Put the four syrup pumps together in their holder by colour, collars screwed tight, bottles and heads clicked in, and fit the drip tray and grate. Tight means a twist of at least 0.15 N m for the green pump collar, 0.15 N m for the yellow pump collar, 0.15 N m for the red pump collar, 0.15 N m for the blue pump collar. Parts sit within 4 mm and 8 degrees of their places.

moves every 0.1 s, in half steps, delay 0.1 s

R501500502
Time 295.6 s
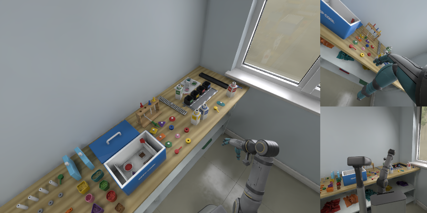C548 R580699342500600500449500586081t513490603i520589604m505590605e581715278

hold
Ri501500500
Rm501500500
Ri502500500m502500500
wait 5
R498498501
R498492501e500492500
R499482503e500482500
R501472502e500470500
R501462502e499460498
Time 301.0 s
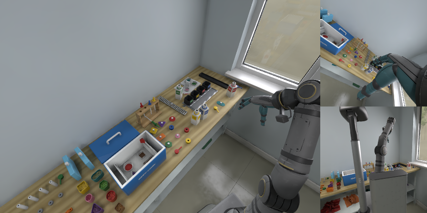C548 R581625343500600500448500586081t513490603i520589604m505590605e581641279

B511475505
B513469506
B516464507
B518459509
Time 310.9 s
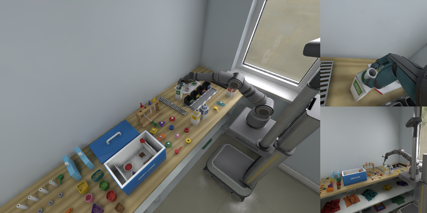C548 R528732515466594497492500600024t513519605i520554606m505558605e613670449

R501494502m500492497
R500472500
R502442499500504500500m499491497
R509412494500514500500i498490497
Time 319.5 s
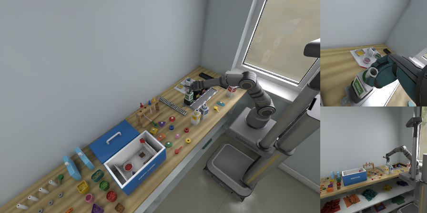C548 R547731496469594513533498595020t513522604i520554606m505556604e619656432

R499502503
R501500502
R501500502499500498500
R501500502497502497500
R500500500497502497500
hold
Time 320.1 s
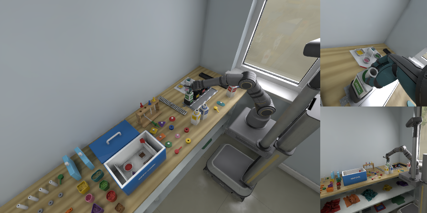C548 R548731496471595512533498594020t513522604i520554606m505556604e619656432

hold
R500510500
R500520500
R500530500
R500540500
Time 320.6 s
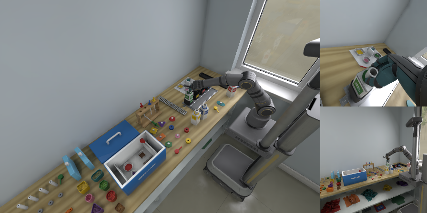C548 R548731496471595512533498594020t513522604i520555606m505556604e619656432

R500550500
R500562500
R495504504500500500500
hold
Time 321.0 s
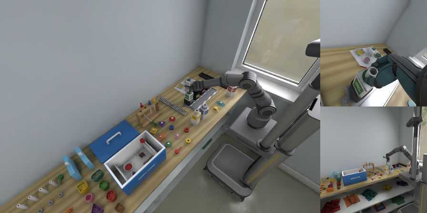C548 R548731496469594513533498595020t514523604i520555606m506557603e619656432

hold
hold
hold
hold
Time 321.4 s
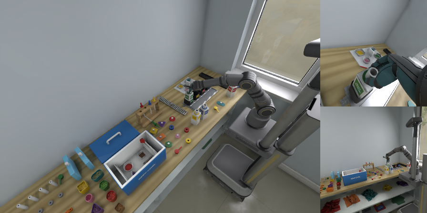C548 R547731496470594513533498594020t512522604i520554606m505556604e619656432

R499504503
R501502502
R501500502
hold
R500500500499500496500
R502500499
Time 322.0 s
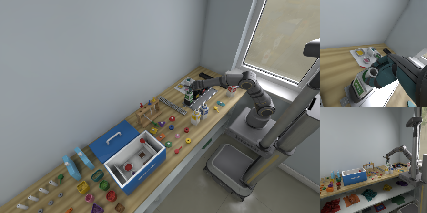C548 R547731496470594513533498594020t512522604i520554606m505556604e619656432

hold
hold
R500510500
R500522500
R500532500
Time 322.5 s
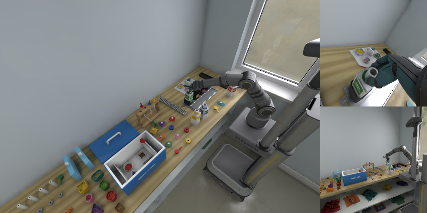C548 R548731496471595512533498594020t513523604i520555606m505556604e619656432

R500544500497502499500
R500556500
R500568500
R495504504500500500500
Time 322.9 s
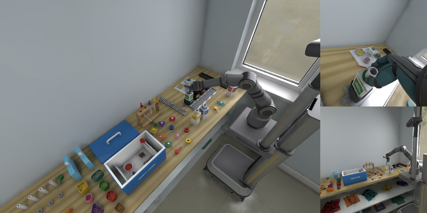C548 R548731496470594513533498594020t514523604i520555606m506557603e619656432

hold
hold
hold
R497506503
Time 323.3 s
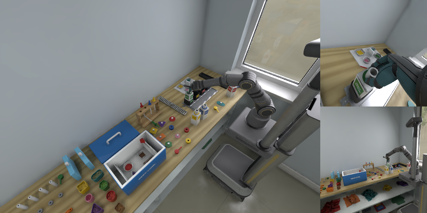C548 R547731496470594513533498594020t512522604i520554606m505556603e619656432

hold
R499504503
R499502503
R501500502
R500500500497500499500
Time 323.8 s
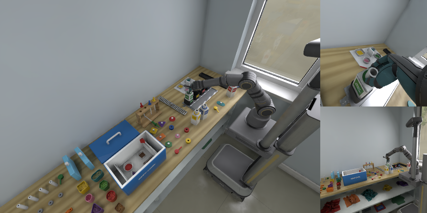C548 R547731496470594513533498594020t512522604i520554606m505556604e619656432

hold
R500500500499502496500
hold
hold
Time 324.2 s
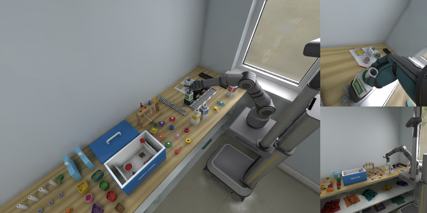C548 R547731496471595512533498594020t512523604i520554606m505556604e619656432

R502500499
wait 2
R500510500
R500522500
R500532500
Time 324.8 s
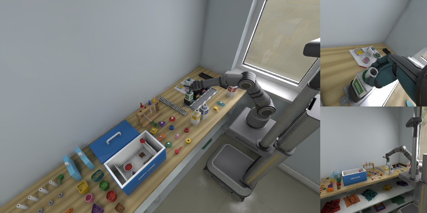C548 R547731496471595512534498594020t513523604i520555606m505556604e619656432

R500544500
R500556500497500499500
R500568500
R495504504500500500500
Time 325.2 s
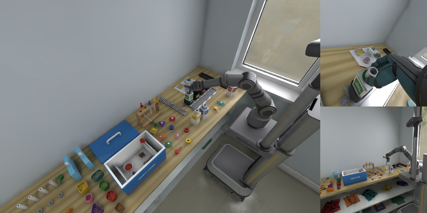C548 R548731495469594513533498594020t514523604i520555606m506557603e618656432

hold
hold
hold
R497506503
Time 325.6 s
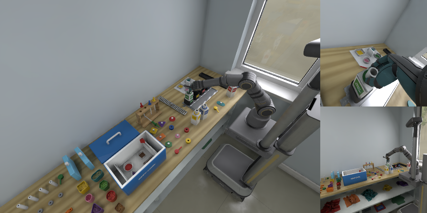C548 R547731496470594513533498594020t512523604i520554606m505556603e619656432

hold
R499504503
R499502503
R501500502
Rt502512497i499494498m500496499
R501502502t501504500i500498500m500499500
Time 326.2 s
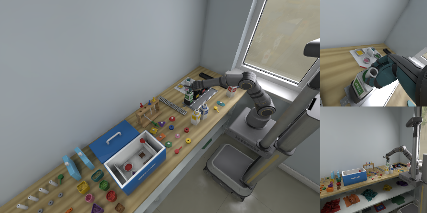C548 R547731496470594513533498594020t512522604i520554606m505556604e619656431

Rt500499500i500501500m500501500
Rt500499500i500501500m500501500
R501494502t500498500i500502500m500502500
R507470495499498498500t500498500i500502500m500503500
R514444481498498494500t500494500i500508500m500507501
R519440445496494489500t500494500i500508500m500508501
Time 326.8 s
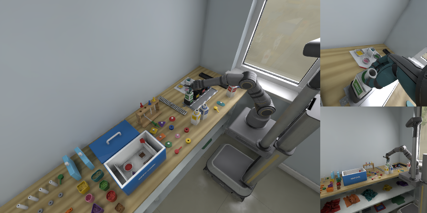C548 R548728495470595513533498594027t512519604i520558606m505559604e620655431

R518452406493492483500i500507499m501506501
R515472382492490480500t501497500i500503499m501502500
R514484374491490478500m501500500
R512492370491490478500
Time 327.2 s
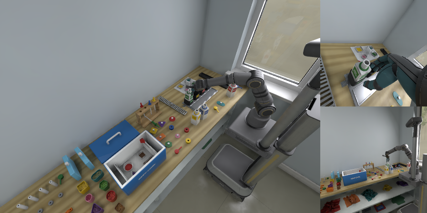C548 R551720479479597508528498596039t512514604i520566605m505565605e626650427

R512496370491492478500
R512498370491492478500
R511500377494492479500
R510504397494492481500
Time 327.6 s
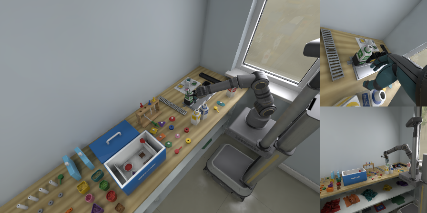C548 R553720456492600502523500597039t513513605i520566605m506565605e628649422

R507508422494494485500
R506506455
hold
R501500497
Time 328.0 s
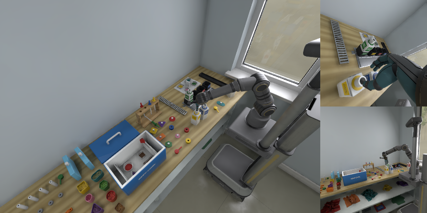C548 R555721442500600500519500598039t513513605i520566605m506565605e627649419

R501500502500500500500
hold
R500506500
R498528494
R497552488
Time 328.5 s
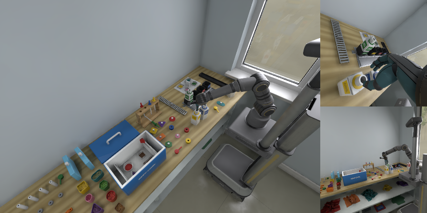C548 R555721442500600500519500598039t513513605i520566605m506565605e627650418

R498564490
R500558494
R502538499
hold
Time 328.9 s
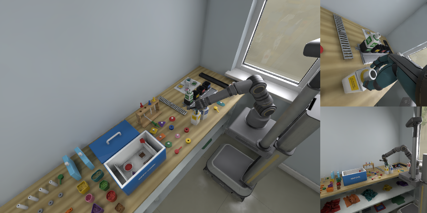C548 R554732440500600500519500598039t513513605i520566605m506565605e624652417

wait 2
Rt500501500
Rt500505500i500495500m500496500
hold
Rt500505500m500496500
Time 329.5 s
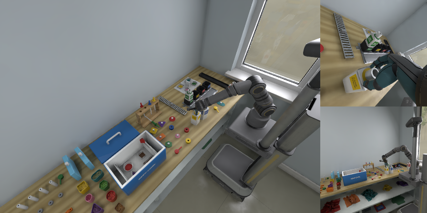C548 R554733440500600500519500598038t513514605i520565605m506564605e623652417

Rt500504500i500496500m500496500
Rt500504500i500496500m500496500
Rt500504500i500496500m500496500
Rt499500500i500496500m500501500
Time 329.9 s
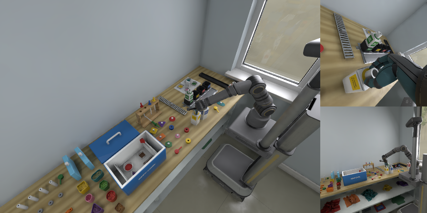C548 R554733440500600500519500598027t513519605i520558605m506560605e623652417

Ri500496500
Rt500505499i500499500m500498500
Rt501512497i499497499m499494499
Rt502519495i499494498m499491498
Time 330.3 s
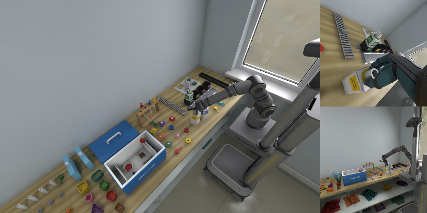C548 R554733440500600500519500598026t512519605i520557606m506559605e623652417

Ri499493498
R501480502i499492498
R501450502
R501414502
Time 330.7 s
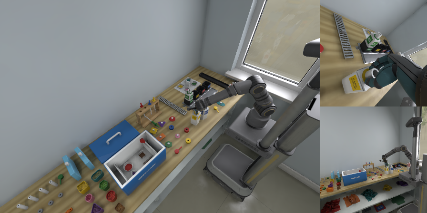C548 R554731440500600500519500598025t512521604i520558605m505560606e623652417

R501386502500502500500
R503376512
R504374526
R508392557500502500500
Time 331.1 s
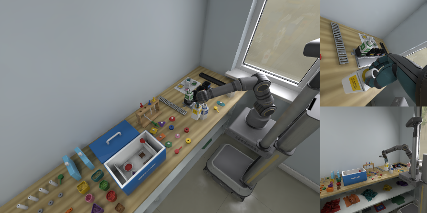C548 R554712441500600500520500598025t512521604i520558605m505560606e628649418

R512418588502504499500
R515448613
R516468627499504498500
R516478631
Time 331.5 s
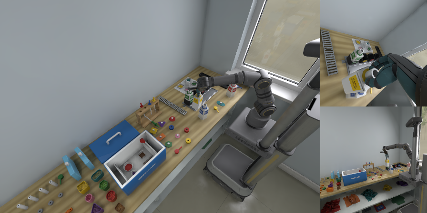C548 R556698456501600500522500598025t512521604i520558605m505560606e631647421

R517480633500502500500
R517480633502502499500
R519480633502502499500
R519482633500504500500
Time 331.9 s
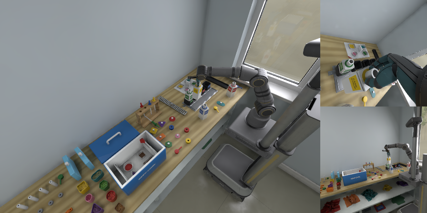C548 R559695479501600500523500597025t512521604i520558605m505560606e630648427

R518482631
R516498627
R515522619502502499500
R512556594502504499500
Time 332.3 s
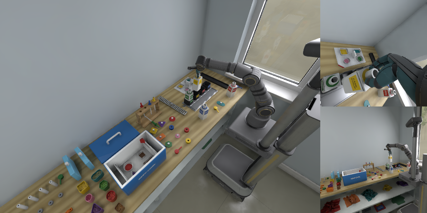C548 R562693501501600499525501597025t512521604i520558605m505560606e626652435

R509588559
R504600526
R503590507
R503562501500502500500
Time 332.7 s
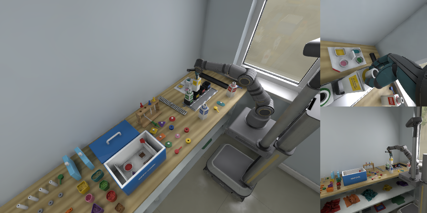C548 R563708512502600500527500596025t512521604i520558605m505560606e622656440

R502532499
hold
hold
hold
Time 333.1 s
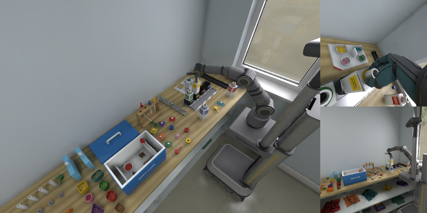C548 R564714511502600500527500596025t512521604i520558605m505560606e621657440

R499498503500504500500
R497500503501508497500
R499506503
R499512503
R501516502
